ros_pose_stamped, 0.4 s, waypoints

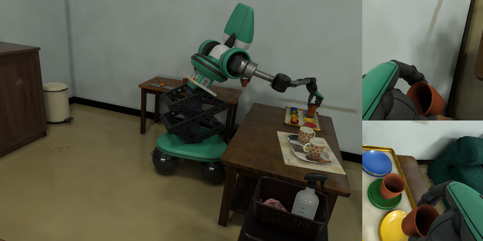R 799 -252 591, 0 1 -100, 100 5 0, 48, tips 15 15 124, 24 78 125, 7 79 125, -10 42 57, -22 42 52. L 547 308 630, 0 1 -100, -99 -11 0, 49, tips 15 -15 125, 24 -79 125, 6 -79 125, -10 -41 58, -22 -41 52. Base. Camera -721 -1775 1183, 30 88 -38, 95 -29 8
right_pose: {position: {x: 0.7992, y: -0.2523, z: 0.5908}, orientation: {x: -0.688, y: -0.725, z: -0.002, w: 0.002}}
right_gripper: {position: 0.0481}
right_thumb: {thumb_x: 0.0149, thumb_y: 0.0154, thumb_z: 0.1241}
right_index: {index_x: 0.0235, index_y: 0.0775, index_z: 0.1249}
right_middle: {middle_x: 0.0066, middle_y: 0.0794, middle_z: 0.1254}
right_ring: {ring_x: -0.0100, ring_y: 0.0422, ring_z: 0.0574}
right_little: {little_x: -0.0218, little_y: 0.0415, little_z: 0.0519}
left_pose: {position: {x: 0.5467, y: 0.3081, z: 0.6297}, orientation: {x: -0.744, y: 0.668, z: 0.002, w: 0.003}}
left_gripper: {position: 0.0486}
left_thumb: {thumb_x: 0.0151, thumb_y: -0.0152, thumb_z: 0.1247}
left_index: {index_x: 0.0238, index_y: -0.0786, index_z: 0.1254}
left_middle: {middle_x: 0.0062, middle_y: -0.0791, middle_z: 0.1251}
left_ring: {ring_x: -0.0096, ring_y: -0.0414, ring_z: 0.0578}
left_little: {little_x: -0.0218, little_y: -0.0410, little_z: 0.0519}
base: {forward: 0.0000, left: 0.0000, turn_left: 0.000}

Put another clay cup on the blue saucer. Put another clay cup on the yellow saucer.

right_pose: {position: {x: 0.8073, y: -0.2535, z: 0.5515}, orientation: {x: -0.688, y: -0.725, z: -0.002, w: 0.003}}
right_gripper: {position: 0.0330}
right_thumb: {thumb_x: 0.0152, thumb_y: 0.0225, thumb_z: 0.1236}
right_index: {index_x: 0.0238, index_y: 0.0748, index_z: 0.1255}
right_middle: {middle_x: 0.0065, middle_y: 0.0740, middle_z: 0.1245}
right_ring: {ring_x: -0.0101, ring_y: 0.0424, ring_z: 0.0574}
right_little: {little_x: -0.0211, little_y: 0.0407, little_z: 0.0525}
left_pose: {position: {x: 0.5471, y: 0.3077, z: 0.6295}, orientation: {x: -0.744, y: 0.668, z: 0.002, w: 0.003}}
left_gripper: {position: 0.0341}
left_thumb: {thumb_x: 0.0152, thumb_y: -0.0231, thumb_z: 0.1240}
left_index: {index_x: 0.0229, index_y: -0.0755, index_z: 0.1251}
left_middle: {middle_x: 0.0062, middle_y: -0.0749, middle_z: 0.1243}
left_ring: {ring_x: -0.0097, ring_y: -0.0415, ring_z: 0.0578}
left_little: {little_x: -0.0213, little_y: -0.0402, little_z: 0.0524}
